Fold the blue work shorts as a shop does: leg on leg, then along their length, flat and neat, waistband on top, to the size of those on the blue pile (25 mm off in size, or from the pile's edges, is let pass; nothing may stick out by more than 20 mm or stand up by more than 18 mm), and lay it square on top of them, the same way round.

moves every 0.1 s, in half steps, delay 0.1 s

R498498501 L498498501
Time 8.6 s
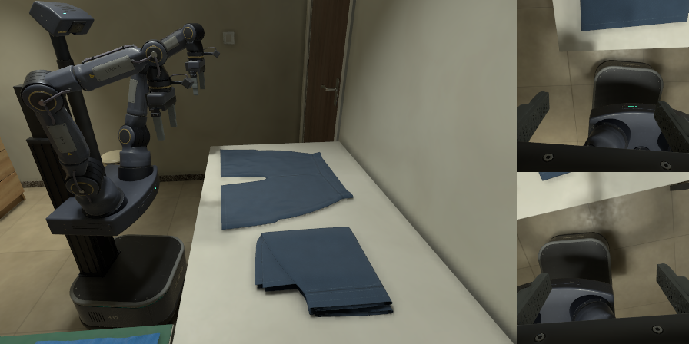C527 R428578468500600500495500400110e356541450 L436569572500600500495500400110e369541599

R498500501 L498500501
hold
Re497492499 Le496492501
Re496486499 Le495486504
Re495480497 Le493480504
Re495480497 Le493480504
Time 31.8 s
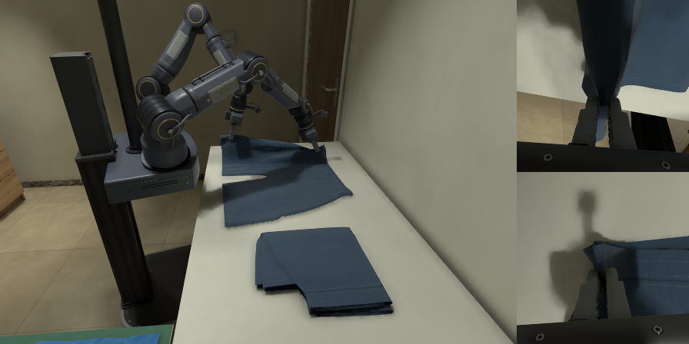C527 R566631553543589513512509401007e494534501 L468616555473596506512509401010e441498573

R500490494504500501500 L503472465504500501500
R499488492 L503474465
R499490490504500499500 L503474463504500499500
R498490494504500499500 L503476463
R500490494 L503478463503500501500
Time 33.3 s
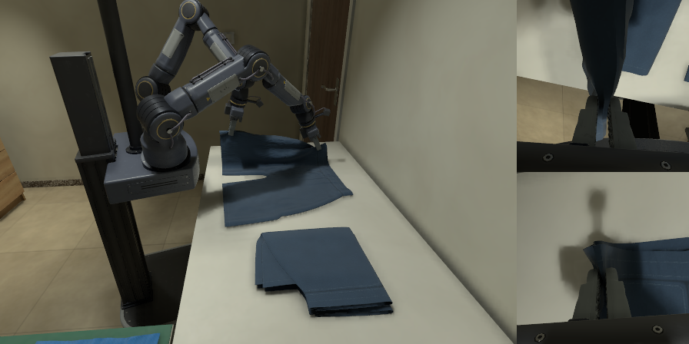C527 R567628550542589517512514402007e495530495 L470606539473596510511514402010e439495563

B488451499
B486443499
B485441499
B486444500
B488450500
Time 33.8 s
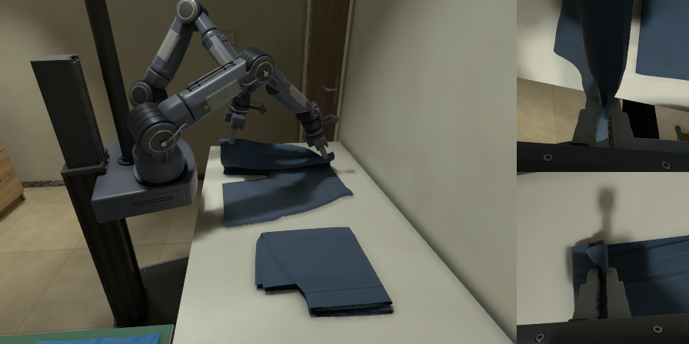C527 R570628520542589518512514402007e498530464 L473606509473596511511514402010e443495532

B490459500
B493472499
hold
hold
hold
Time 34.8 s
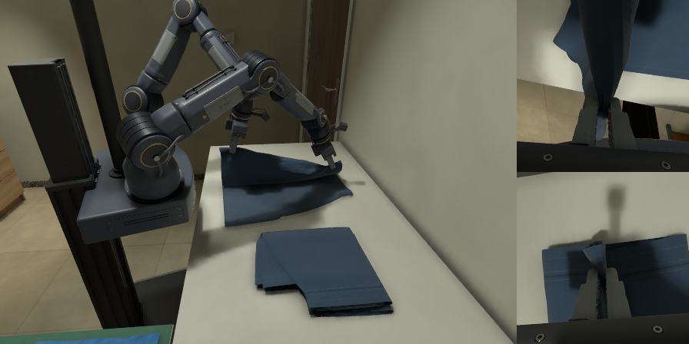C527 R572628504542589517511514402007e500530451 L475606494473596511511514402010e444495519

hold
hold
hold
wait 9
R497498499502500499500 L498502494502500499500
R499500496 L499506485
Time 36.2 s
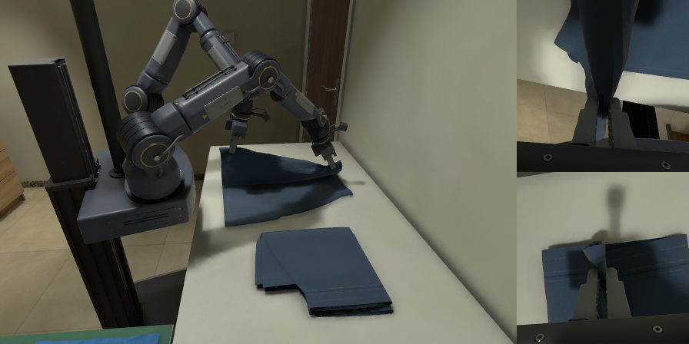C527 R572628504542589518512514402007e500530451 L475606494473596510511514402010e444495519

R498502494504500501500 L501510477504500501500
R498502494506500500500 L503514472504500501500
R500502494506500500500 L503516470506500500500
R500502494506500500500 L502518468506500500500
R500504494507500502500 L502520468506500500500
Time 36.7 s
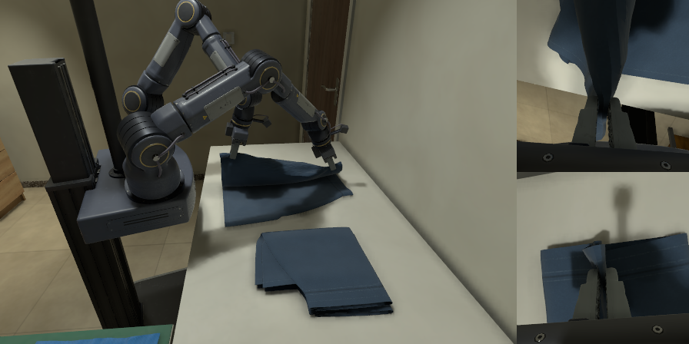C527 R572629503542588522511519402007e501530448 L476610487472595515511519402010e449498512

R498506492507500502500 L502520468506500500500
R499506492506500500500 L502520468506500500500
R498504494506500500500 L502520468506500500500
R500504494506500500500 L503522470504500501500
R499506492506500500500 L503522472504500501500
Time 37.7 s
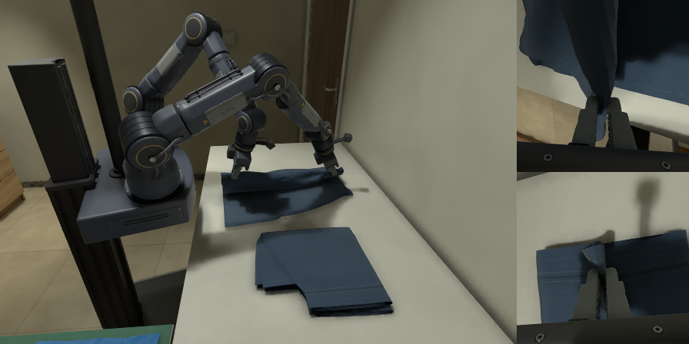C527 R573633499540586532511530405007e505531440 L478621471471592526511530405010e458509493

R500506494509500501500 L502524474506500500500
R502506493507500502500 L503524476509500501500
R502508493506500500500 L503526476509500501500
R502508493508500499500 L503528476506500500500
R502510493509500501500 L503526476506502500500
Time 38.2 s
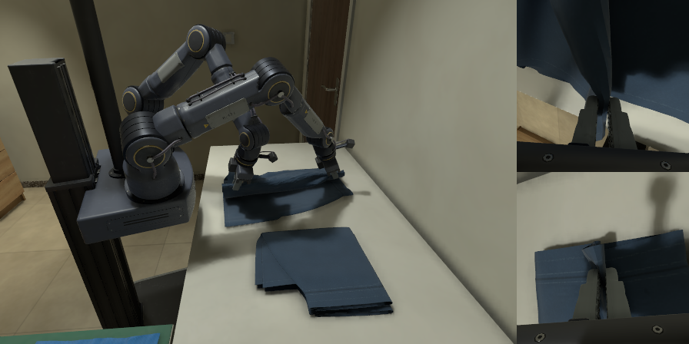C527 R574635498540584537511536407007e508533435 L479628465470590532511536408010e461515485

R502510493509500501500 L503526476506500500500
R502510493506500500500 L503528476509500501500
R500510494506500500500 L501528479507500502500
R500510494506500500500 L499528479506500500500
R500510494506500500500 L499528479506500500500
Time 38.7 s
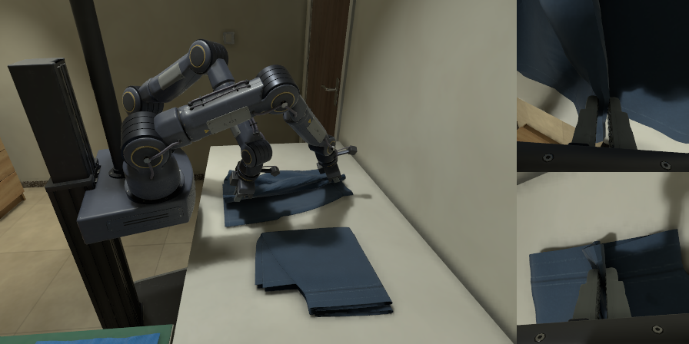C527 R575638496539581544511543410007e511538428 L481636459469587538511543410010e464526475

R498512494506500500500 L500528481506500500500
R499510496506500500500 L499522485504500501500
R499506496 L499516490
R499502498
L497502499500500500500
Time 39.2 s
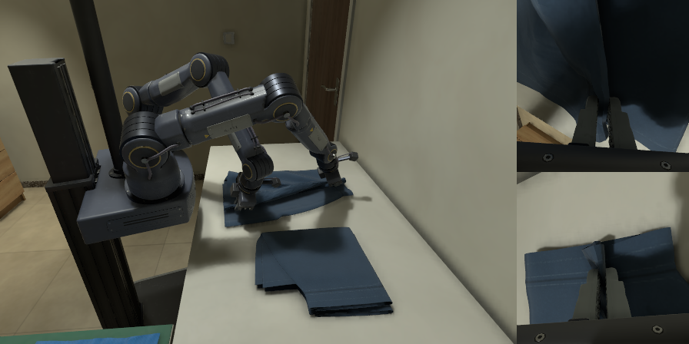C527 R575641494539579547511547412007e512541424 L481641455469586541511546412010e464532470

hold
hold
L496498499
R497498499 L497498497
R499498496 L498498492497500499500
R499496490 L496498487496500499500
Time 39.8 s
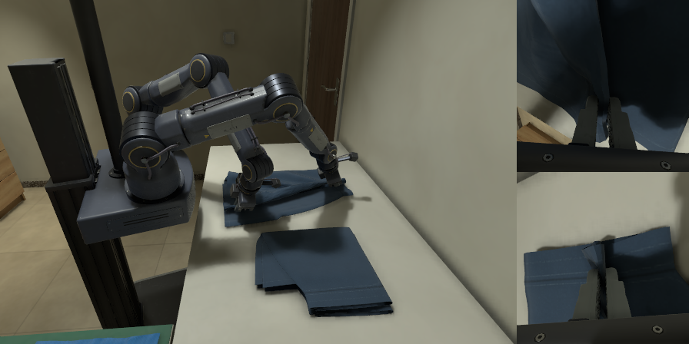C527 R575641494539580547511547412007e512541424 L481641454469586541511546412010e464532469

R498496488497502499500 L496498482494500500500
R498496488496502499500 L496498480494500500500
R499496490 L496498482494500500500
R499498490 L497498484494500500500
R499498492 L496498489496500499500
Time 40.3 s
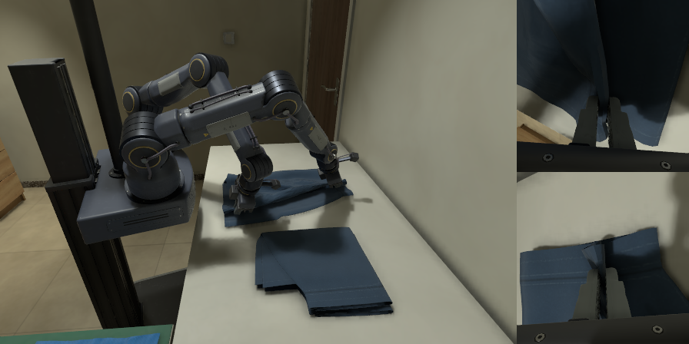C527 R575640490539580545510545411007e512539423 L481641450470588537511542410010e464532469

L496498495
hold
hold
R498498501497500499534 L498498501498500501535
R499498498496500499500 L498498501496500499500
R499496496496500499500 L496498501491500499500
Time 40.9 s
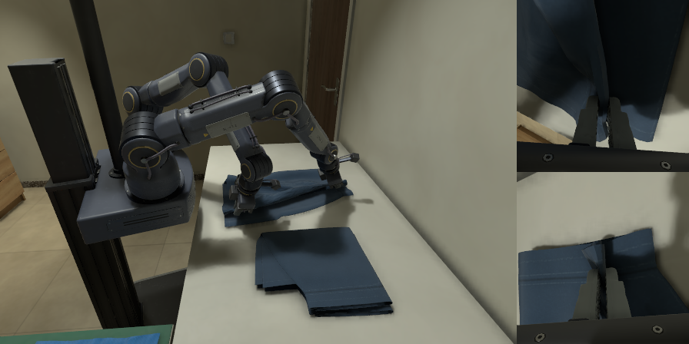C527 R575640490539581544510544411007e512539423 L481641449470588536511540409010e464531470

R500496494496502499500 L496498499489500499500
R498498492495500497500 L498498501487500498500
R498498492493500498500 L500498500487500498500
R499496492493500498500 L500498500487500498500
R500494494494500500500 L499498498487500498500
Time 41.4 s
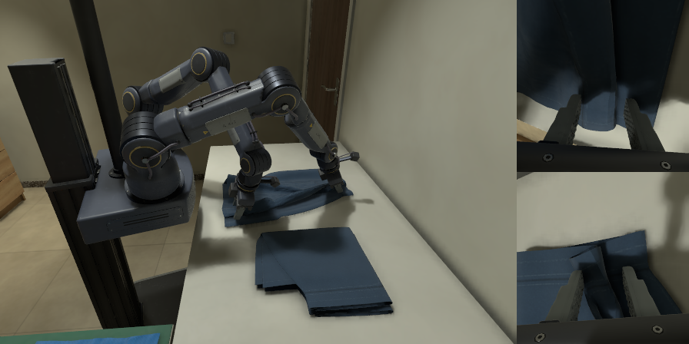C527 R575640488540582541510540409041e511537425 L481641449471592527511532406045e465529474

R499496492 L498498501489500499500
R498498494497500499500 L498498501494500500500
hold
hold
hold
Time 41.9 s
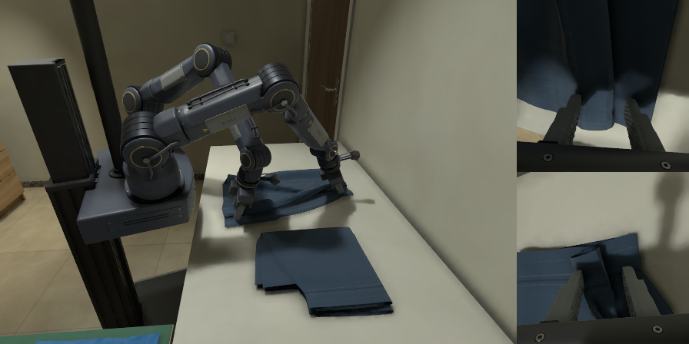C527 R575640486540583538511537408041e510535426 L481641448471593521511525404045e466527477

hold
hold
R495498504 L497498503
hold
R497498503
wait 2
R498496501494500500500 L498498501496500499500
R501492502489500499500 L498496501491500497500
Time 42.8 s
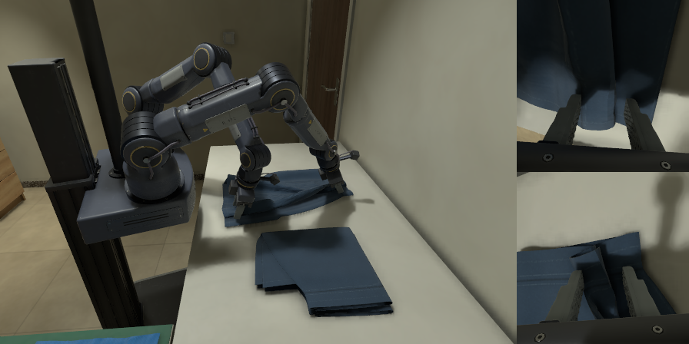C527 R575640487540583538511537408041e510535428 L481640449471594520511524404045e466526478

R503488503482500497500 L499494503486500496500
R504488501476500497500 L497492503482500497500
R504490501472500497500 L497492503480500498500
R504492501472500497500 L497494503480500496500
R506492500471500495500 L497496503480500496500
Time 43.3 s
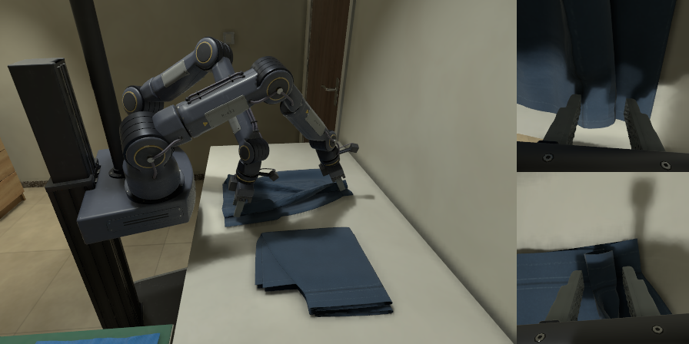C527 R576638487541588524511521403041e507532438 L481639449473596509511512401045e466523485

R506494498471500495500 L496498506480500496500
R506496498472500497500 L496498508479500499500
R506498498472500497500 L496498508478500497500
R505502496472500497500 L496502506478500497500
R503506497475500495500 L494506506478500497500
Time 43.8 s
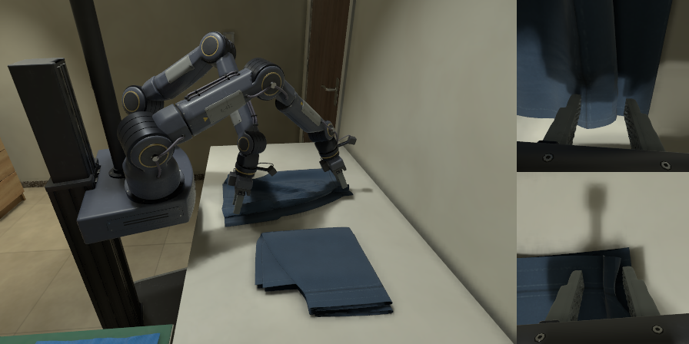C527 R578637486544590501512496401041e502535451 L480639450475596491511493401045e468521497

R501510497480500496500 L496508506480500498500
R501512497484500497500 L495510504487500498500
R500508500 L496506501493500498500
hold
L498498501
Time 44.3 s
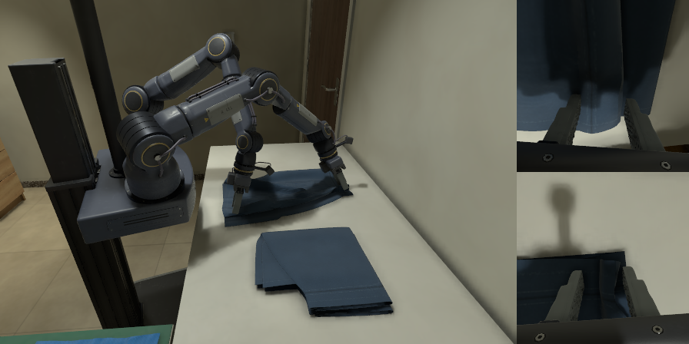C527 R579640486546588486511479403041e500541459 L479641451477595477511479403045e470523506

hold
L498500501
hold
R499498496
L500502500
hold
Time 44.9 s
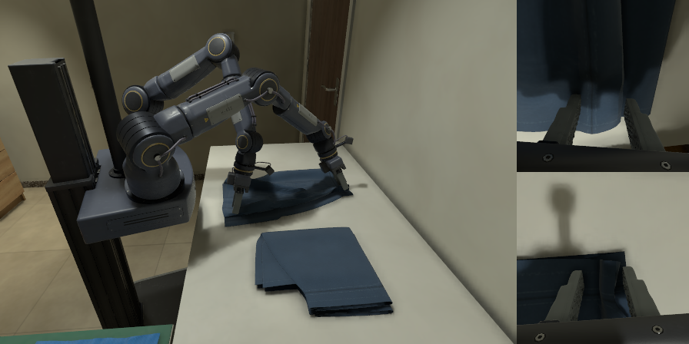C527 R579640486546588487511479403041e500541458 L479641452477595477511479403045e470523506

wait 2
L497498499
R497500499
R499500498 L497500499
hold
R500500500 L497502499
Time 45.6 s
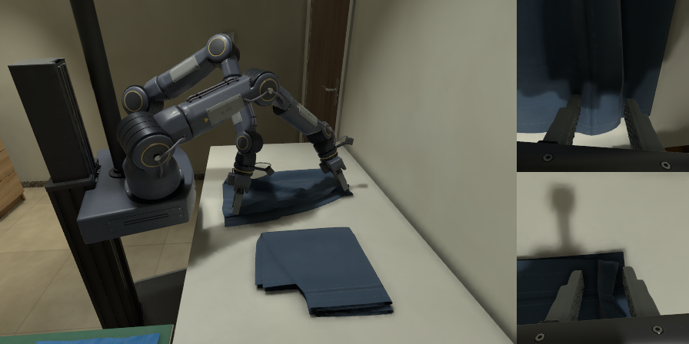C527 R580640485546588487511479403041e500541458 L479642451477595477511479403045e471523506

L497502499
R498502501
L498502501
R500500500
L497502499
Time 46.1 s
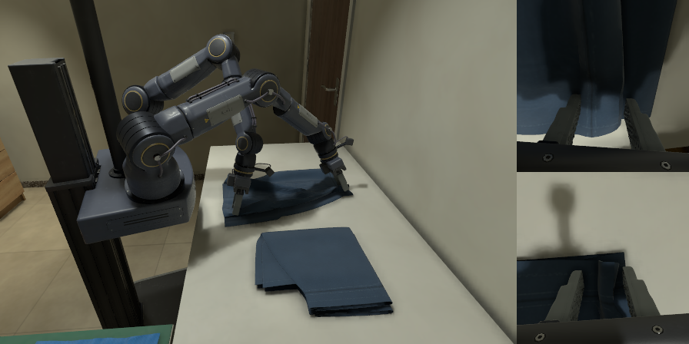C527 R580641485546588487511479403041e500542458 L479642451477595477511479403045e471523506

L497502499
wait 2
L497500499
L498500494
L498500488
R497498499 L499500484
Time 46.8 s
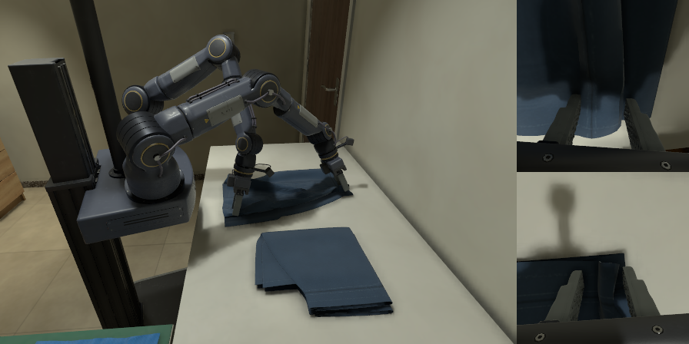C527 R580641485546588487511479403041e501542458 L479643451477595477511479403045e471524505

L499500484
L499498485
L499498485
L499500485
L499500485
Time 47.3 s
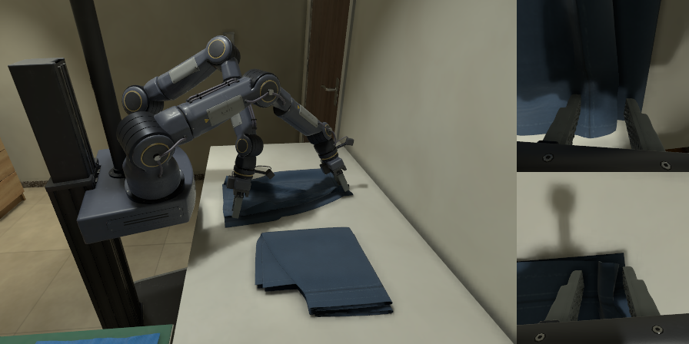C527 R580641485546588487511479403041e501542458 L480642447477595477511479403045e471524502

L499498485
L499500484
L499500485
L499500485
L499500485
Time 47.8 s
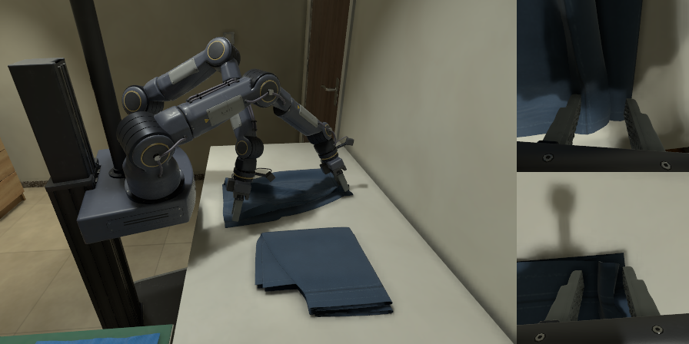C527 R580641485546588487511479403041e501542458 L480642443477595477511479403045e471525499

L499500485
L499498485
L499498485
L499498485
L499500485
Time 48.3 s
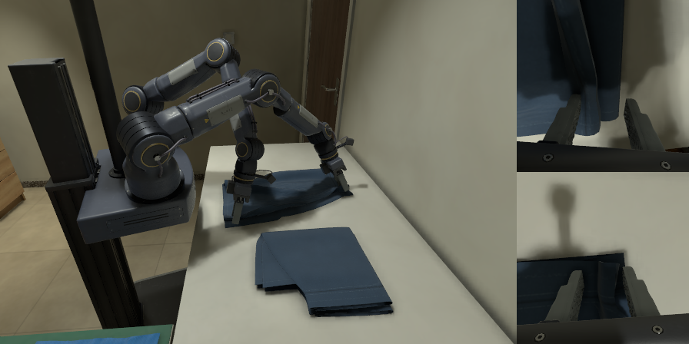C527 R580641485546588487511479403041e501542458 L480642440477595477511479403045e471526497

L499500485
L499500485
L499500484
L499500484
L499500485
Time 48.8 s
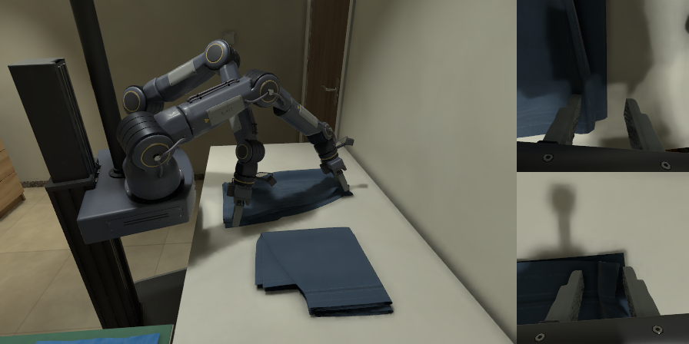C527 R580641485546588487511479403041e501542458 L480643436477595477511479403045e471527494

L499498485e508514506
L499498485
L499500485e509516508
L499500485
L500500487e509518508
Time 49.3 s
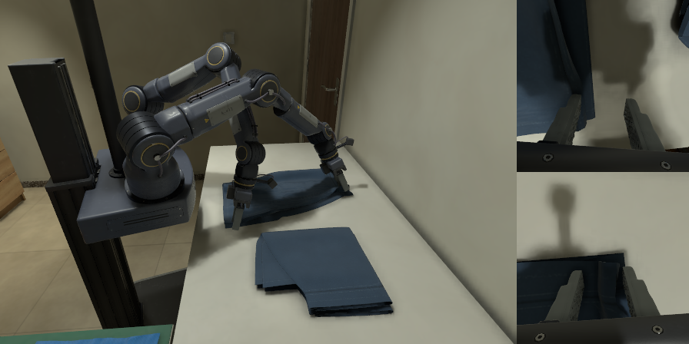C527 R580641485546588487511479403041e501542458 L481642432477595477511479403045e472529493

hold
L499500496
hold
hold
R499498496
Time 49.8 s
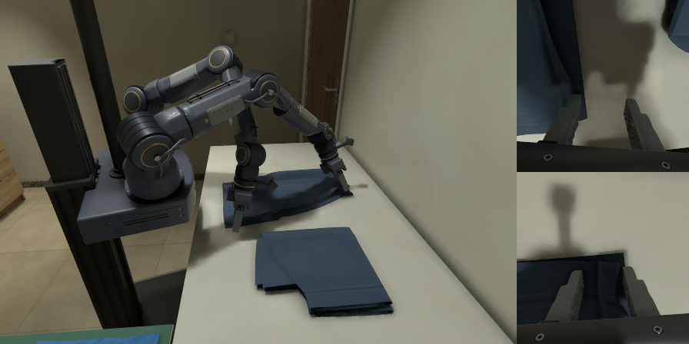C527 R580641485546588487511479403041e501542458 L481643430477595477511479403045e473531494

R499498492
R501498485
R502498480
R503498478
R503498478
